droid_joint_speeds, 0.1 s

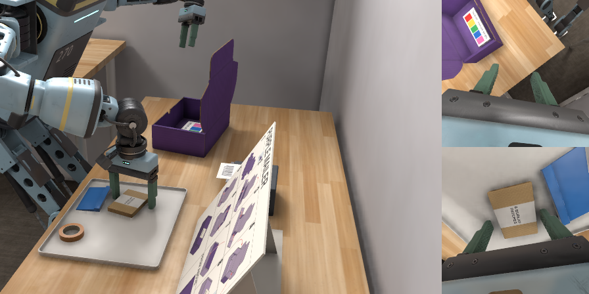R joints 112 74 -101 98 85 -73 -52, 465 -464 16, 0 0 -100, -98 21 0, 88. L joints 111 62 -69 118 -70 85 -84, 428 211 216, -6 -42 -90, -63 72 -30, 60. Torso joints 387. Base. Camera 815 -1403 656, -14 88 -45, 98 18 4

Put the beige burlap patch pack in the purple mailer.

[-0.01, -0.02, 0.00, -0.03, 0.01, 0.00, -0.01, 0.25, 0.00, 0.00, 0.00, 0.00, 0.00, 0.00, 0.00, 0.45, 0.000, 0.000, 0.000, 0.00]
